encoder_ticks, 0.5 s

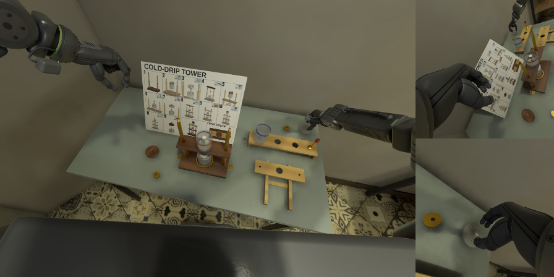R joints 75 48 -121 59 57 -21 68, 604 -439 47, 0 0 -100, 95 -31 0, 30, tips 13 18 104, 20 61 105, 5 61 105, -8 33 56, -18 33 50. L joints 111 77 -98 121 101 -60 -1, 452 246 382, 0 -1 -100, -71 70 -1, 14, tips 12 -26 104, 20 -53 106, 6 -53 105, -8 -34 55, -18 -33 50. Torso joints 765. Base. Head 3 59. Camera 122 4 680, 52 3 -85, 5 -100 0
2898,2598,667,2718,2696,1813,2817,30,13,18,104,20,61,105,5,61,105,-8,33,56,-18,33,50,3305,2927,929,3422,3193,1361,2037,14,12,-26,104,20,-53,106,6,-53,105,-8,-34,55,-18,-33,50,765,0,0,2048,2081,2714

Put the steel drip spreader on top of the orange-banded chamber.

2874,2573,669,2674,2712,1830,2812,24,13,23,104,20,57,105,5,56,105,-9,33,56,-18,33,49,3314,2927,921,3419,3193,1361,2035,14,12,-26,104,20,-53,106,6,-52,106,-9,-34,55,-18,-33,49,765,0,0,2048,2081,2713
